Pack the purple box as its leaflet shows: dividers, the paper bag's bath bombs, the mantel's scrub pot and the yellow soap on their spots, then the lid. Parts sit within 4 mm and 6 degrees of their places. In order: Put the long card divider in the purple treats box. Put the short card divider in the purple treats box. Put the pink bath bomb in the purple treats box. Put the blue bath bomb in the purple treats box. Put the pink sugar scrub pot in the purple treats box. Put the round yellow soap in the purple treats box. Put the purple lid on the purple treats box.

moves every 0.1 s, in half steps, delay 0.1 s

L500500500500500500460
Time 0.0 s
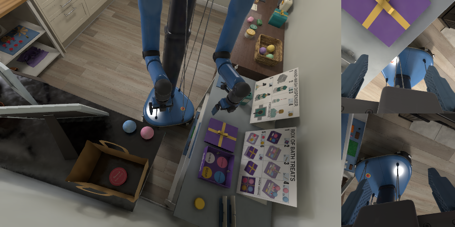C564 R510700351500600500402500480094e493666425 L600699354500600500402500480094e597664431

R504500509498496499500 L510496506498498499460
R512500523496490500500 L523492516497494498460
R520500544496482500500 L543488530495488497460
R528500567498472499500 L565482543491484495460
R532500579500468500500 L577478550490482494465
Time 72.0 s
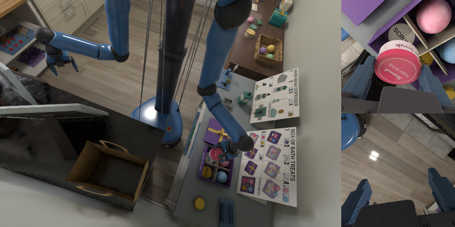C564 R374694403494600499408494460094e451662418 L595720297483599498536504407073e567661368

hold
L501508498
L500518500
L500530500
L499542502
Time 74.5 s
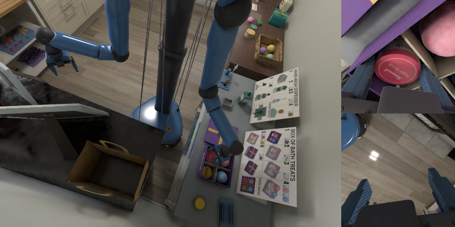C564 R374694403494600499408494460094e451662418 L594741296483599499536505407073e568660365

hold
hold
L500496500
L500486500
L500464500
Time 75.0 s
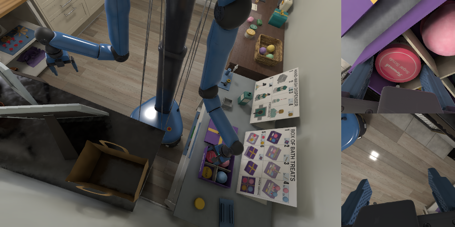C564 R374694403494600499408494460094e451662418 L594741296484599499536505407078e568660365

L500438500498502499500
L495436488498510496500
L488458472498522496500
L486478461497530494500
L484486456495534493500
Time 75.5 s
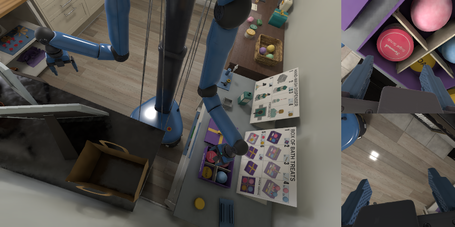C564 R374694404494600499408494460094e451662418 L593728292486599498525502403078e567660366

L484488451495536493500
L485490454495536493500
L482488455494536494500
L482488455494536494500
L484488456495534493500
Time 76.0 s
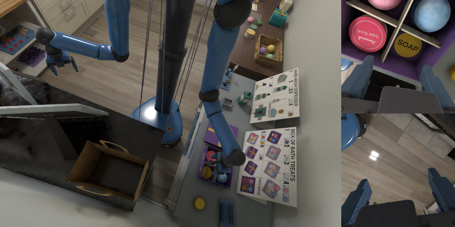C564 R374694403494600499408494460094e451662418 L588725279492600497490496401078e568658358

L485488454495534493500
L483488453493536491500
L483488453493536491500
L482488455494534494500
L482488455494534494500
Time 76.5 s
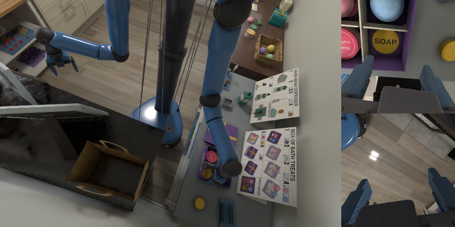C564 R374694403494600499408494460094e451662418 L584721267499600494457494410078e567656349

L483488453495536493500
L483488453495536493500
L482488455495534493500
L481488454492534493500
L483486453492536493500
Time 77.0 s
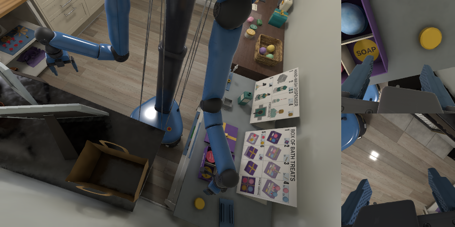C564 R374694403494600499408494460094e451662418 L579718254502599489429494430078e566651340

L483486453495536493500
L482486452495534493500
L482488455495534493500
L481488454495536493500
L481488454492536493500
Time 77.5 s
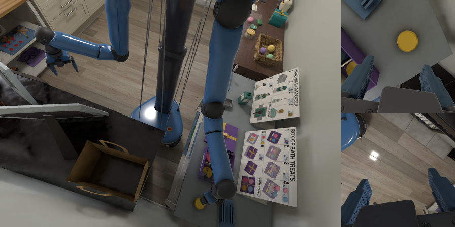C564 R374694403494600499408494460094e451662418 L574715241505598483409497459078e564646330

L485488459494532494500
L488492470496524495500
L492494482497514498500
L497498494
hold
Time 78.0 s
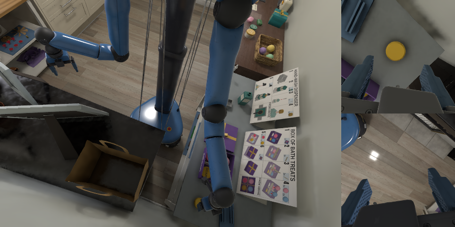C564 R374694403494600499408494460094e451662418 L570713232504597478402500480078e563640324

hold
hold
R500508500e500508500 L502508501e500508500
R500522500e500522500 L502520501e500522500
R500536500e500536500 L500534500e500536500
R500546500e502542501 L500546500e498540499
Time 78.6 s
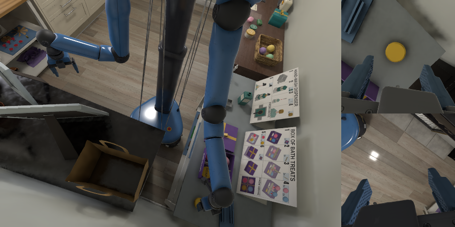C564 R374697403494600499408494460094e451664418 L571716232504597477402499480078e563642323

R500550500e504542500 L500552500e499538497
R500544500e502540501 L500546500e499538497
R499538502e500540500 L500538500e498540499
R499538502e500540500 L500538500e500540500
R500538500e500540500 L500538500e500540500
